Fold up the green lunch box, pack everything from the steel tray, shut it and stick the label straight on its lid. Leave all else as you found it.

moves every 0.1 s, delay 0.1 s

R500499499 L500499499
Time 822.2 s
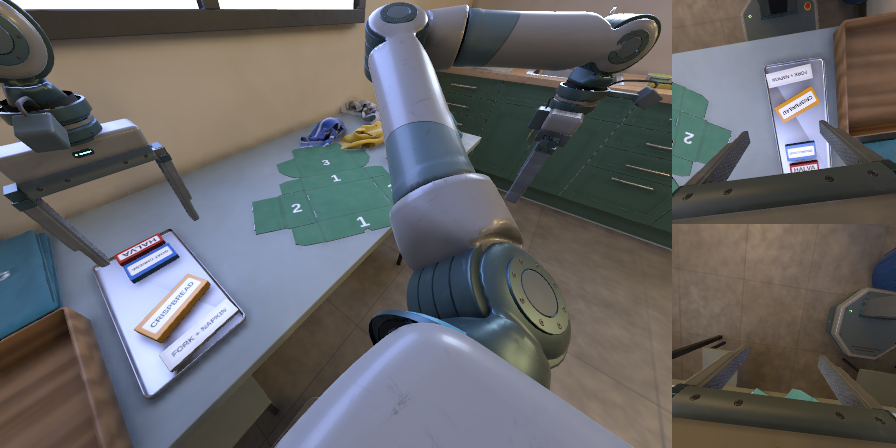C543 R613577365500600500434500425128e530511378 L425571319500600500434500425128e379517249 E452544

R500496499 L500496499
R500489499e498492500 L500489499e501492501
R500479498e498483500 L500480498e501483501
R500471498e499475500 L500472498e501475501
R500469498e499473500 L500469498e501473501
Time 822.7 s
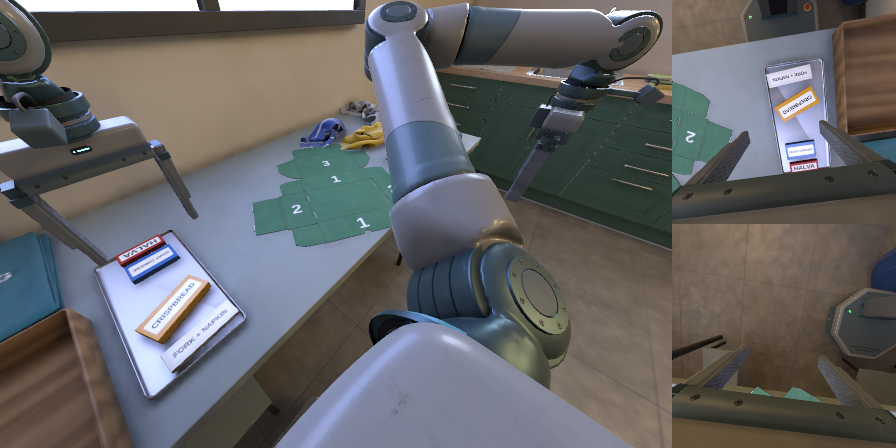C544 R613576365500600500434500425128e530511377 L425570319500600500434500425128e379517249 E452544

R500471499e499474500 L500470498e501473501
R500477499e498477501 L501477499e500477502
R500486499e498485502 L501486499e499485502
hold
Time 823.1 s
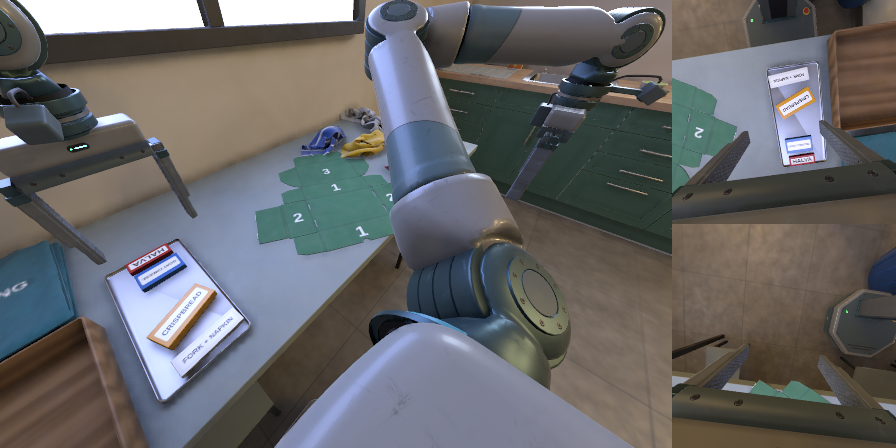C543 R613575366500600500434500425128e530511377 L425569319500600500434500425128e379516249 E452544

hold
hold
hold
L500499498
hold
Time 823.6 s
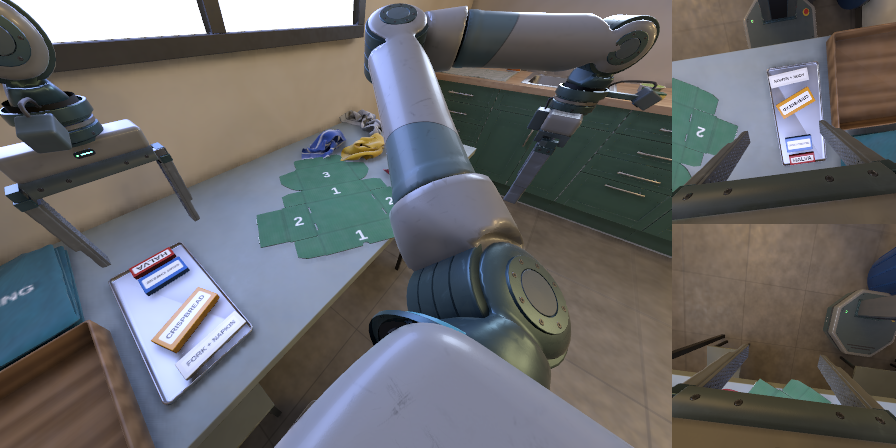C543 R613577365500600500434500425128e530511378 L425571319500600500434500425128e379518249 E452544

B500499497
B498494487
B496488472
B493482457
B491477445
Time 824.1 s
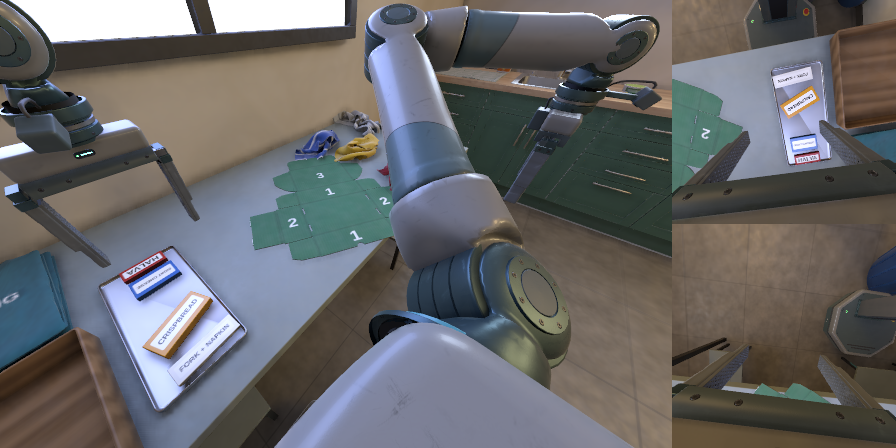C543 R614576366501600500434500425128e531512378 L426571319501600500434500425128e380518249 E452544

B490472436
B489470429
B488469426
B487469426
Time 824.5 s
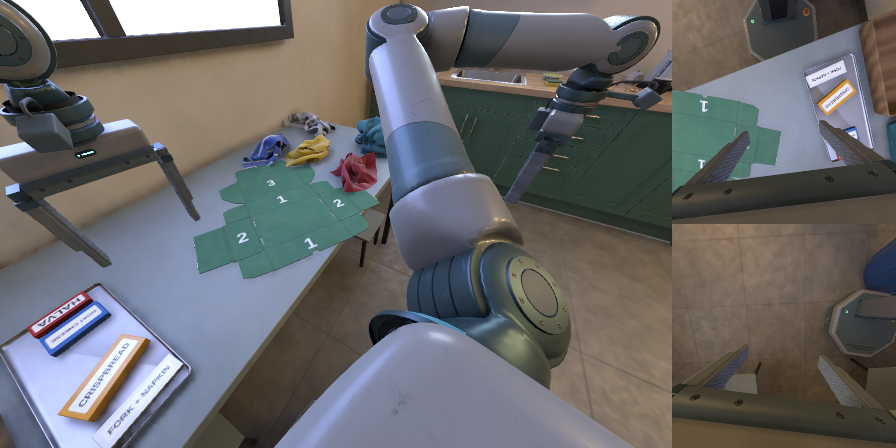C543 R613577365500600500434500425128e530512378 L426571319500600500434500425128e379517249 E452544

B488471430
B490474436
B492477445
B494482457
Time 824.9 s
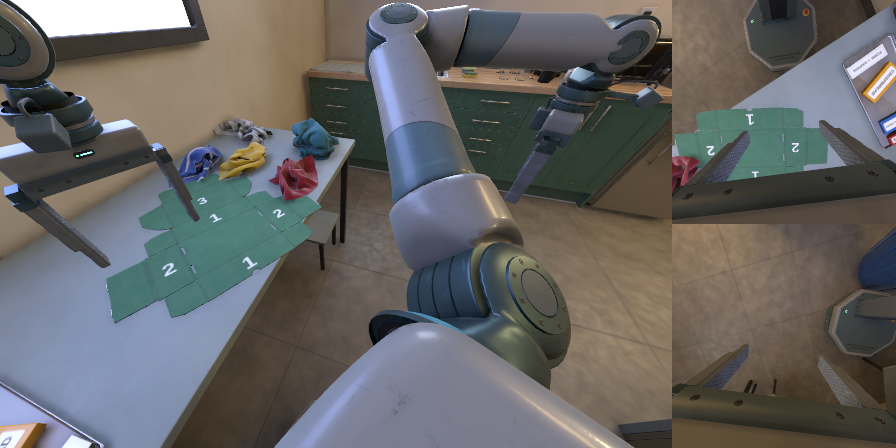C544 R613577365500600500434499425128e529511377 L425571318500600499434500425128e378518248 E451544

B496488471
B498495486
hold
hold
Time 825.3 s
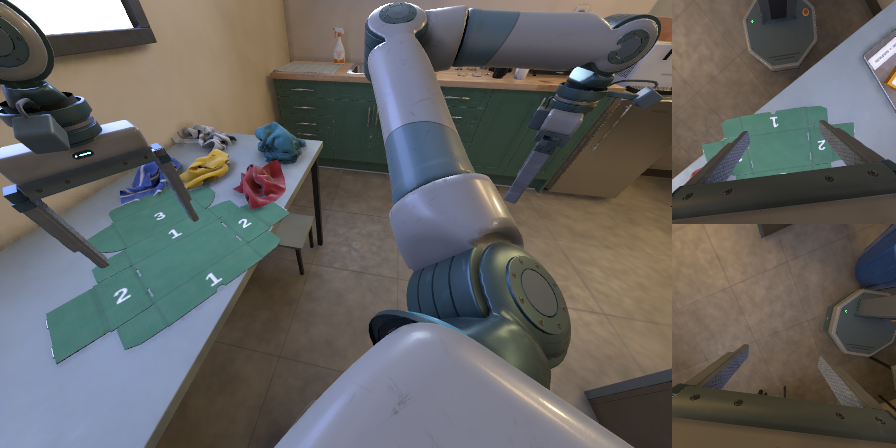C544 R612577365500600500434499425128e529511377 L425571318500600499434499425128e377518248 E451544

hold
hold
hold
hold
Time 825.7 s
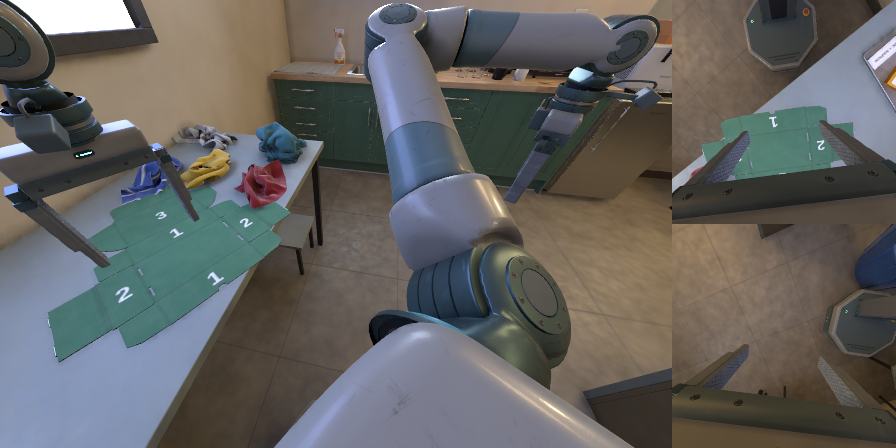C543 R613577365500600500434500425128e530511378 L425571319500600500434500425128e379518249 E452544

hold
hold
hold
hold
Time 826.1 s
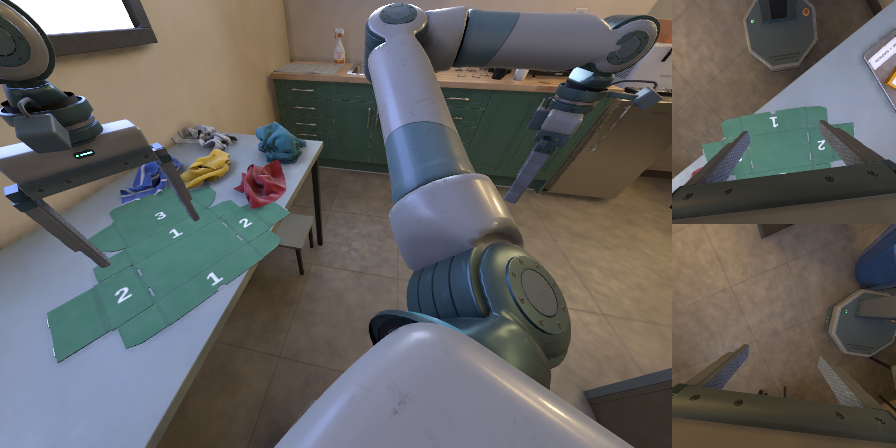C543 R613577365500600500434500425128e530511378 L425571318500600500434500425128e379518249 E452544

hold
E513500
E540499
E575499
E607499
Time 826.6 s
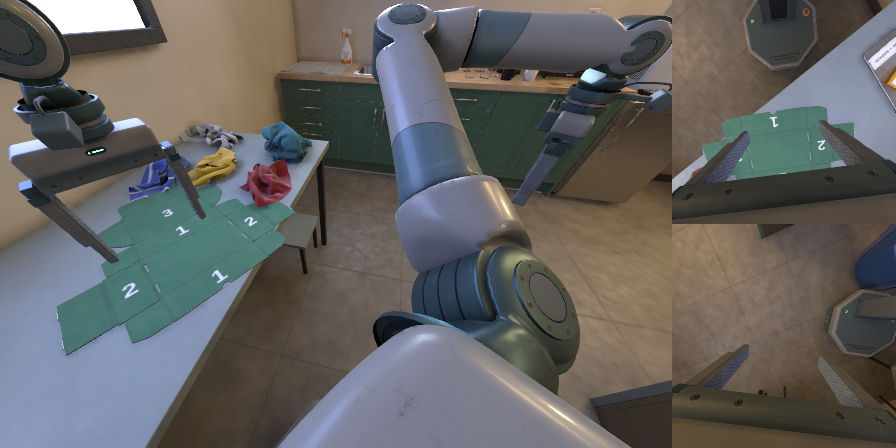C543 R619577360500600500430500428128e537511376 L430571322500600500430500429128e380518255 E454544

E627499
E631498
E618498
E589499
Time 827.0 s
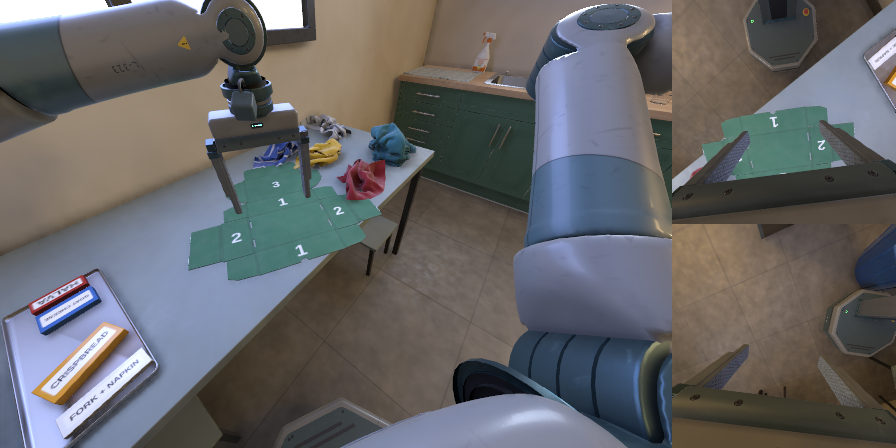C543 R666577292500600500405500469128e600512344 L480571346500600500405500469128e404518310 E482543

E553499
hold
hold
hold
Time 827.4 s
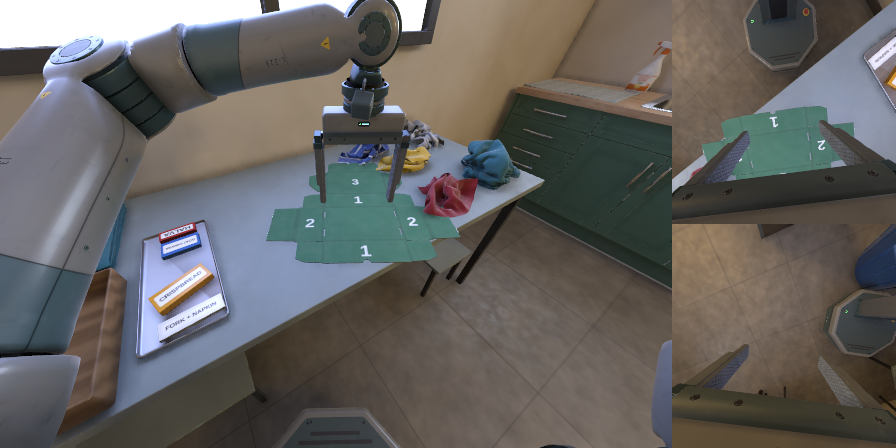C543 R676577240500600500400500499128e629512310 L515571348500600500400500499128e432518336 E499543

hold
hold
hold
R485502522500500500492
R472506546
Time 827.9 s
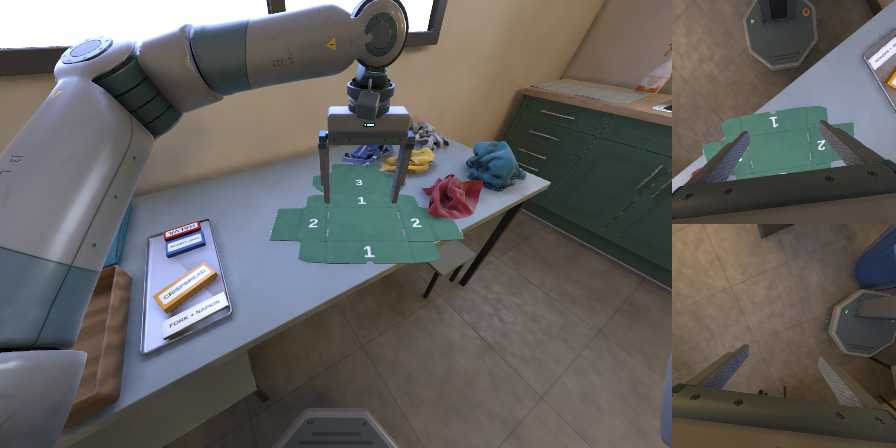C543 R676577239500600500400500500128e630512309 L517571348500600500400500500128e433518337 E500543

R461508566500500499500
R457509571500500499492
R457510571
R458510569501500500492
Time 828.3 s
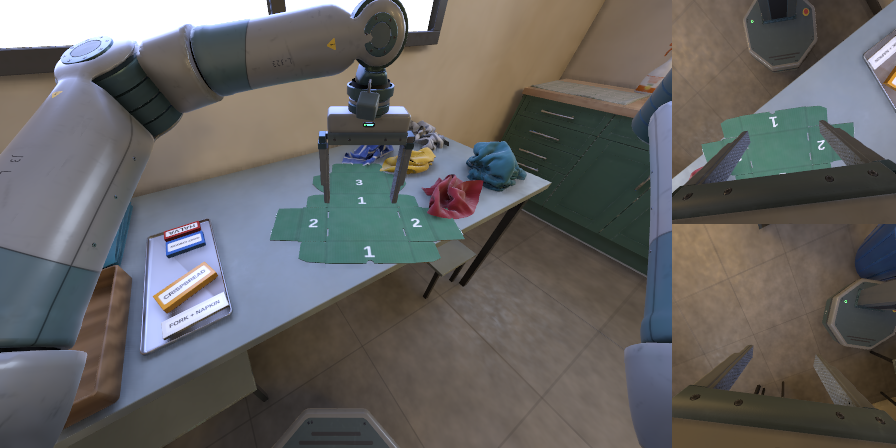C543 R664580260501600499400501500112e614516323 L516572348500600500400500500128e434518337 E500543

R459510569
R458510570501500500492
R457510570
R457509571500500500492e420527518 L497501501500500500492
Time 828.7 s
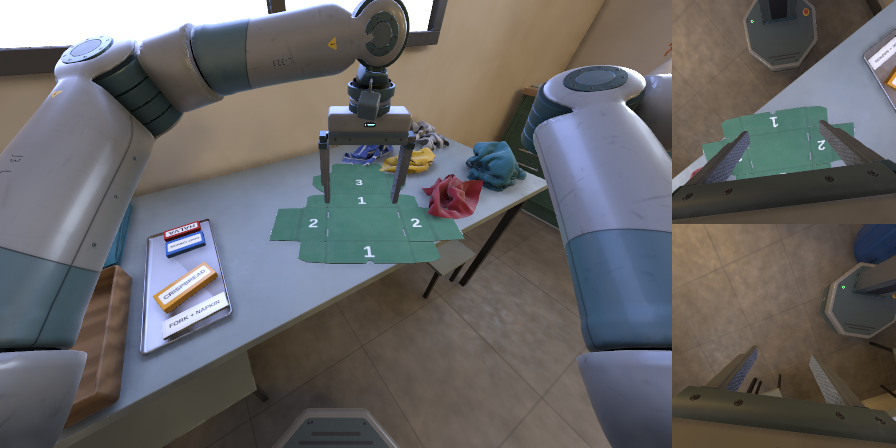C543 R650584284502600499400502500096e588525336 L517571348500600500400500500128e434518337 E500543

R458509570 L489508513
R458509570501499500492 L481517526
R458510570 L473524537500500500492
R458510571501500500492 L471527541
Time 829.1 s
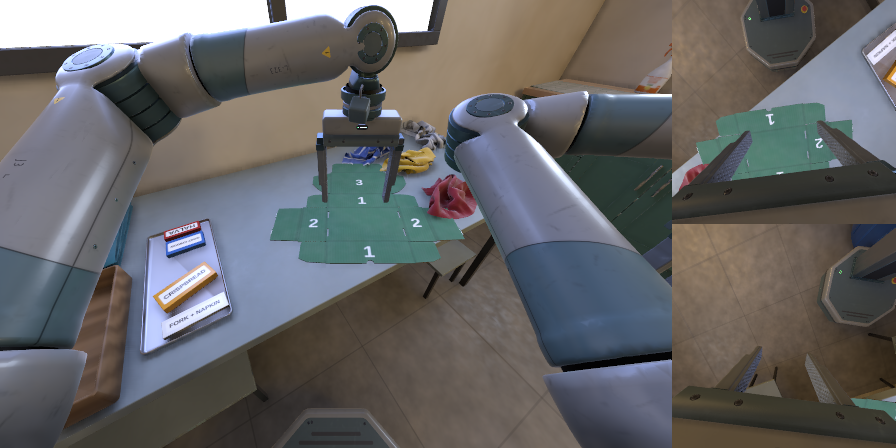C543 R636588308502600499400502500080e562534341 L513575353500600499400500500112e432520337 E500543

R458509571 L470527542501500501492
R459509570501500500492 L471527542
R458509570e453517491 L471527541501500501492
R459510570501500500492e458513490 L471527541
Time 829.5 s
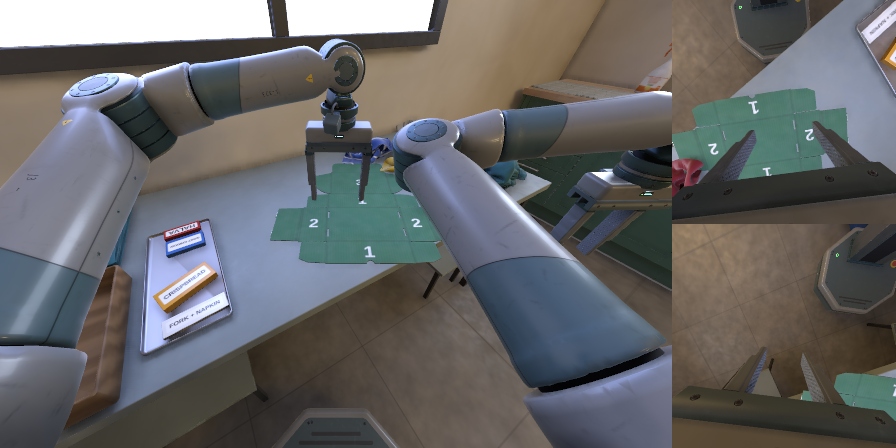C543 R623591332502600499400502500064e541543340 L504584368499600499400499500096e426527338 E500543

R459510571e466517491 L471528541501500501492
R459509571502500500492e478536494 L471527542e496513502
R459509571e489548496 L471527542501499501492e496519502
R460510571501499500492e496546498 L471526542e498520503
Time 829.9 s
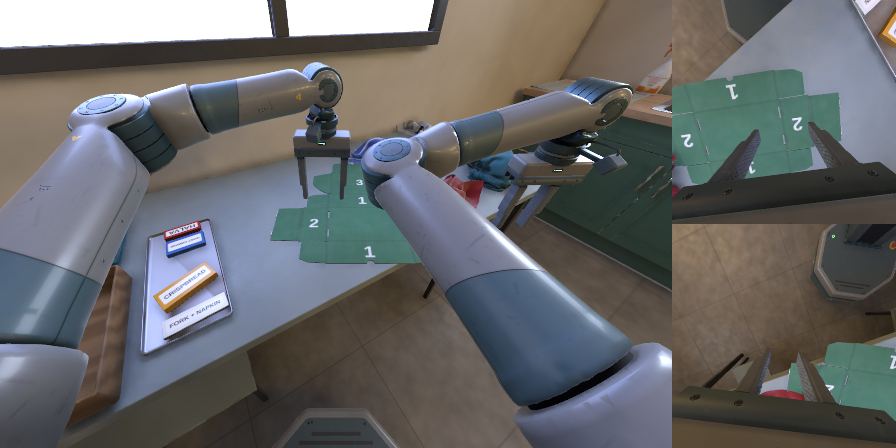C543 R609595356503600499400503500048e529550337 L494594382498600499400498500080e423534339 E500543

R459510571501499500500e500533498 L471527541501500501492e501521503
R460510571501500500492e501516499 L471527541
R460510571502500500500e504505501 L472527541501500501492
R463512571502500500492e510496504 L473527541
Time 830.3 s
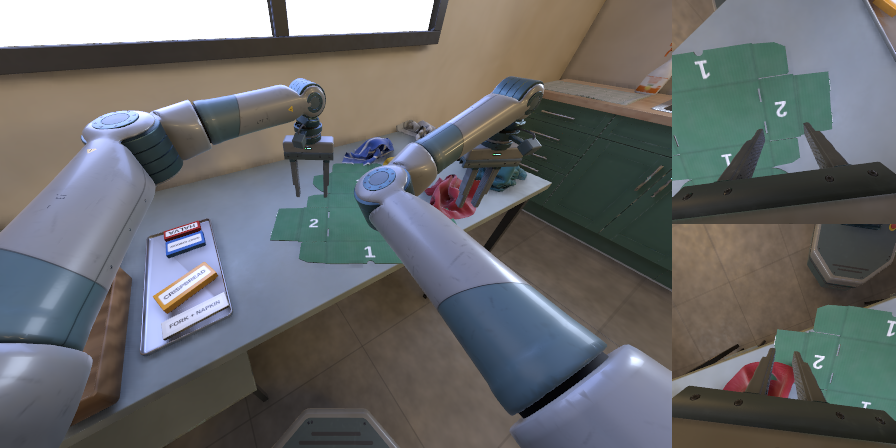C543 R595599380503600498400503500032e527562336 L484604397498600499400498500064e422540340 E500543

R470521570 L473528541501500501492
R479532568502500500492 L473530539
R489546562 L480537532501500501492
R495554553502500500493 L487542523
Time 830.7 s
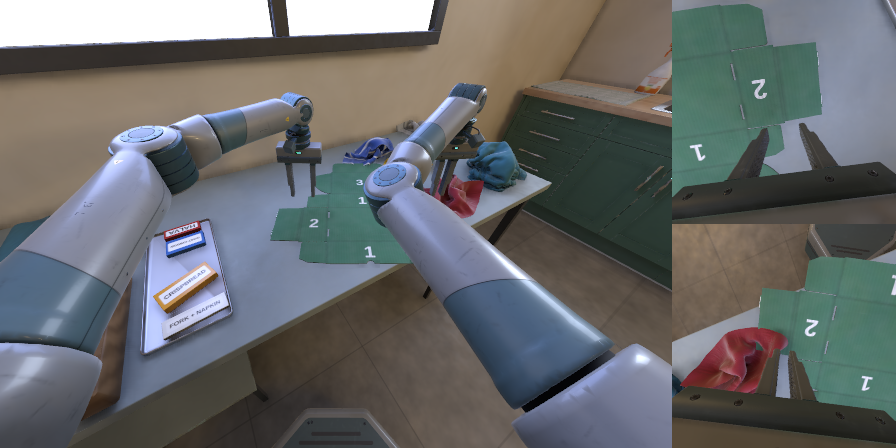C543 R584607404504600498400504500016e532561337 L475614411497600499400497500048e427546341 E500543

R498554535 L494538512501500501492
R499547518502500500497 L499528504501500501500
R500529505 L500515500501500501492
R501513501
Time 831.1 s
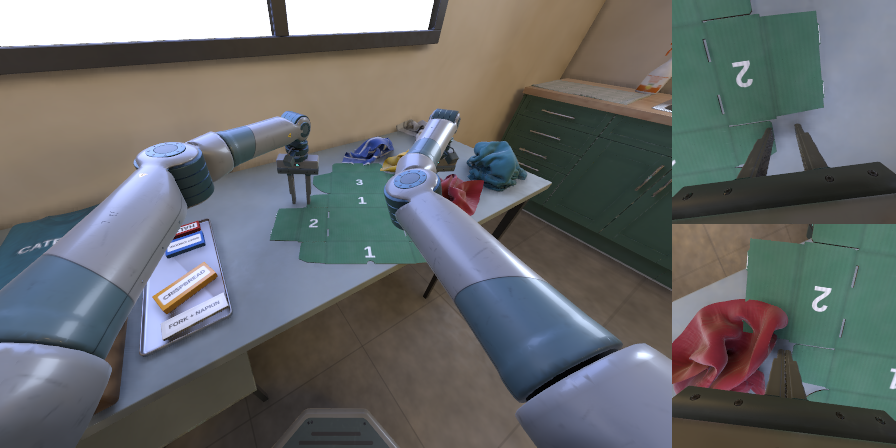C543 R582625415504600498400504500000e542565339 L473625415497600500400497500032e431553342 E500543

L498506498500500501492
hold
L498506498499500501492
hold
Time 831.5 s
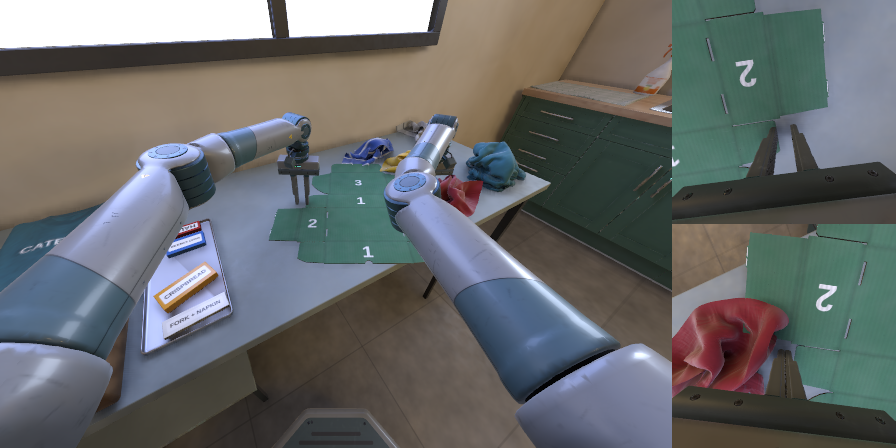C543 R582627416504600500400504500000e542567340 L473626416497600500400497500017e431554343 E500543

L498505499500499501492
hold
L498505499500500501496
hold
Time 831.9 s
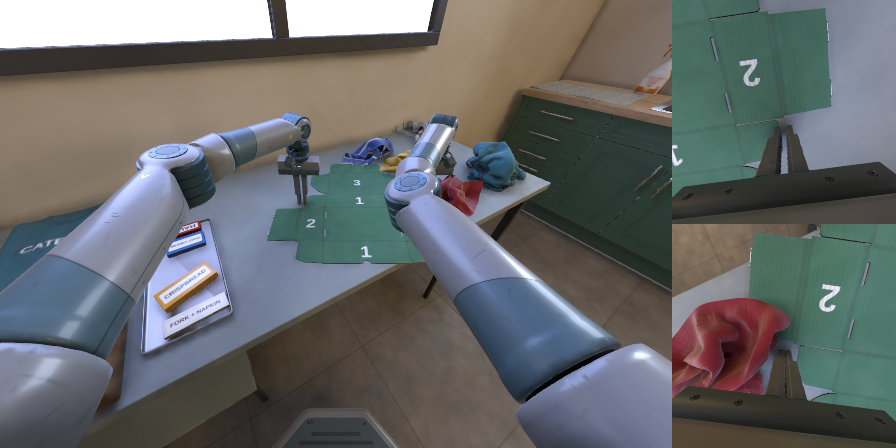C543 R582626416504600500400504500000e542567340 L473626416497600501400497500000e431554343 E500543

hold
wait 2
Re506508499
hold
Re509514499
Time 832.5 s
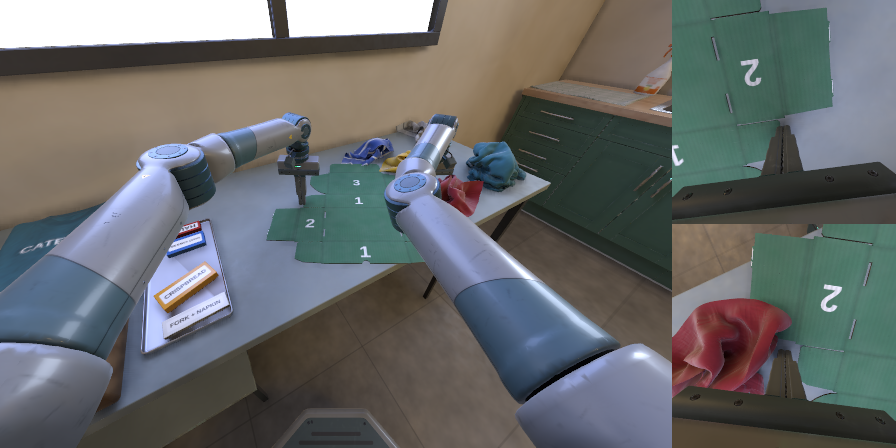C543 R582627416504600500400504500000e542568340 L473626416497600500400497500001e432554343 E500543

R498502500 L497502499
R493501501 L497496500
R487501502 L490493501
R482501502 L479495500
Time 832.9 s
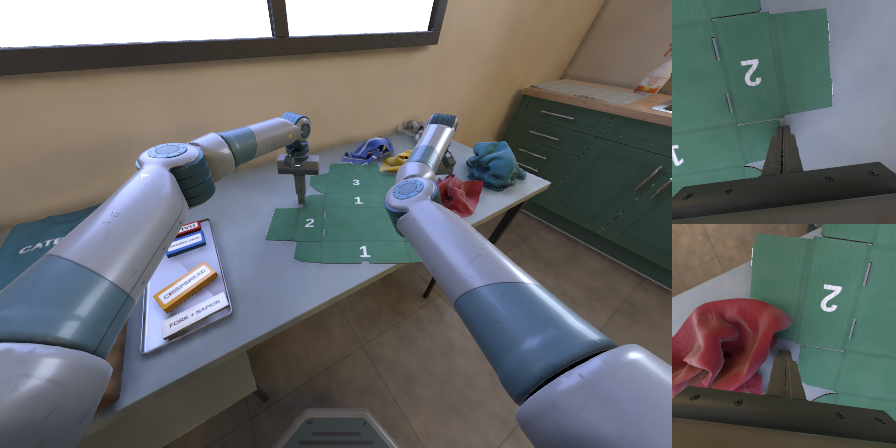C543 R581626416504600500400504500000e543570340 L472625416496600500400496500000e431553342 E500543

R479501501 L471498499
R476501499 L469502498
R474501499 L473504498
R473501498 L476503498
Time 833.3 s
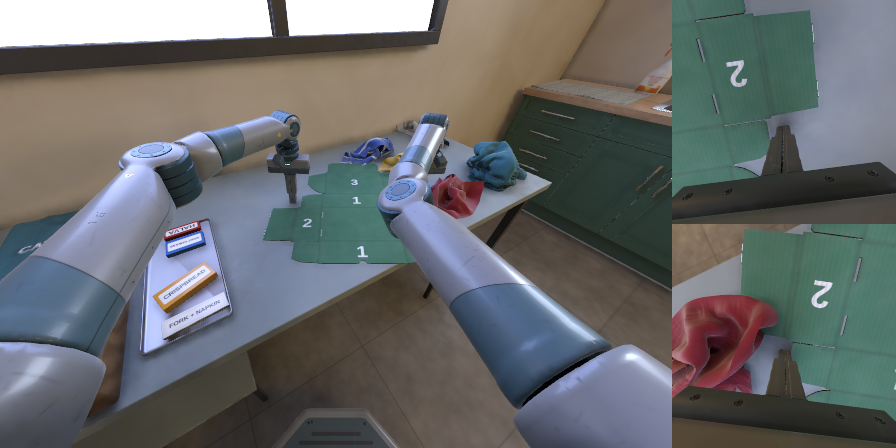C543 R575626416505600500400505500000e540570339 L464625416496600500400496500000e426553341 E500543

R473501498 L478502499
R473501498 L479501499
R473501499 L479501499
R473501499 L479501499
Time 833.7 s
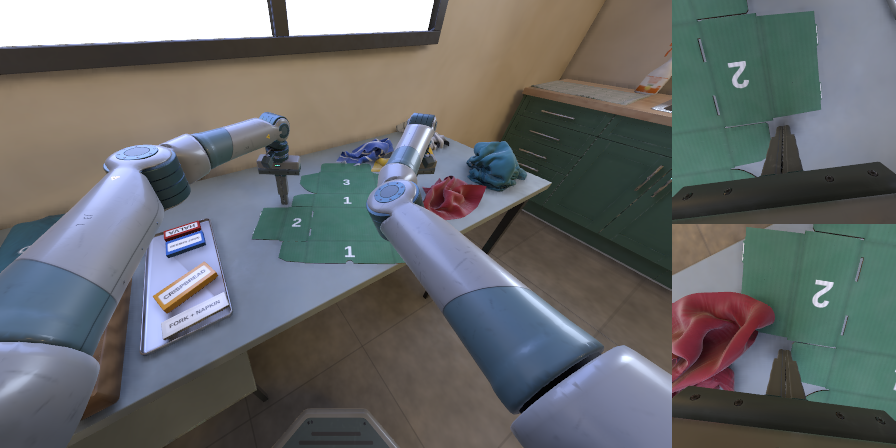C543 R567626416505600500400505500000e534570337 L456626416496600500400496500000e420553340 E500543

R473501499 L479501499
R473501499 L478501499
R478501499 L481502499
R486501499 L487502499
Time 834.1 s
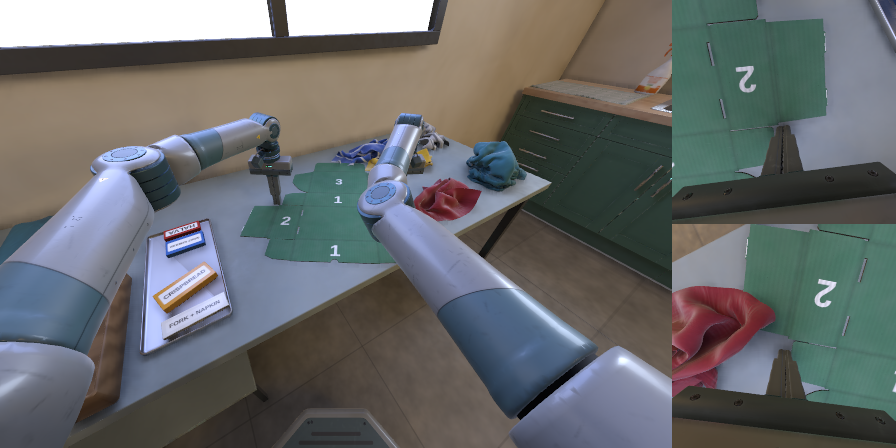C543 R558626416505600500400505500000e529570336 L449626416496600500400496500001e415554339 E500543

R493501499
L497501499500499501497
hold
L498501499
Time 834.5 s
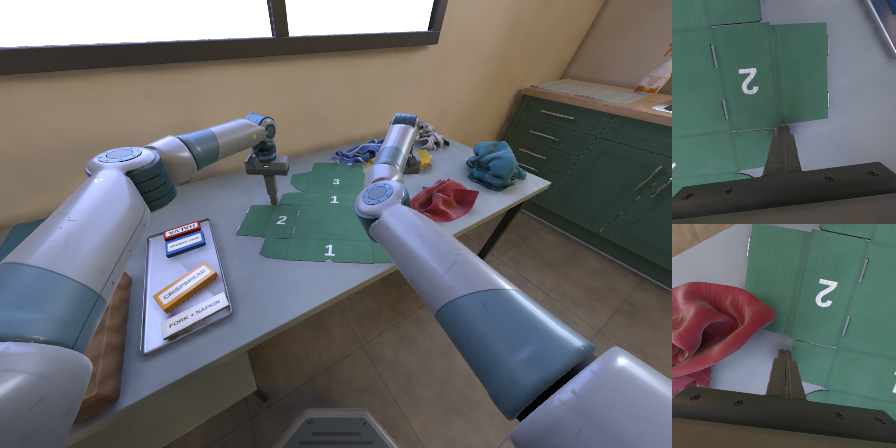C543 R556626416505600500400505500000e528570335 L447626416497600500400497500000e413554339 E500543

L498501499500500501500
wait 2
R500474499500501501500
R502447498500502501500
R505422499501504500500
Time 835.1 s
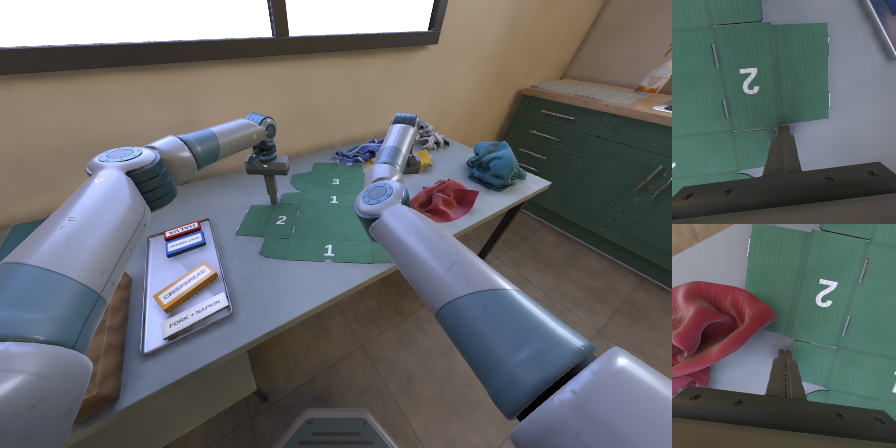C543 R555625416504600499400504500000e528569335 L447626416496600500400496499000e414554339 E500543

R506421497500504501500
R504443498
R503470498
hold
